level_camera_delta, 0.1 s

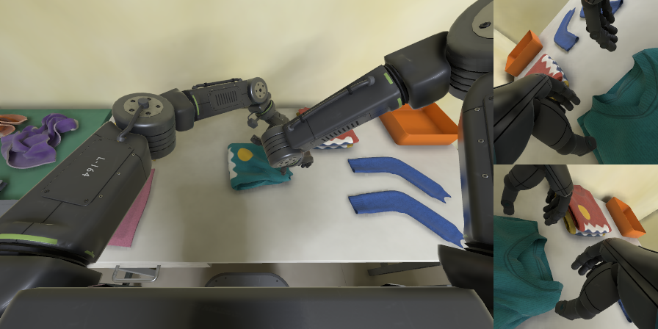R 133 460 319, 0 100 0, 74 0 67, 48, tips 13 9 104, 18 70 105, 3 70 105, -11 71 102, -23 72 91. L 108 476 442, 0 100 0, -100 0 6, 48, tips 13 -9 104, 18 -70 105, 3 -70 105, -10 -70 102, -23 -72 92. Base. Head 0 54. Camera 1310, 0 81 58, 100 0 0

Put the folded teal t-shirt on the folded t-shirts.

R492506502500513500501t500500500i500500500m500500500r500500500l500500500 L503501500500502500500t500500500i500500500m500500500r500500500l500501500 B500500500
